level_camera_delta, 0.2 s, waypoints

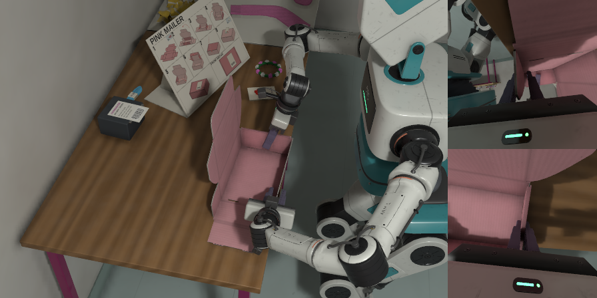R 140 1213 1258, -26 96 8, 27 0 96, 9. L 155 1212 1044, 22 43 87, -97 -2 26, 26. Base. Camera 1247, 0 70 71, 100 0 0

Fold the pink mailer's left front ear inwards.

R503528499499499497496 L495494487500499500500 B500500500
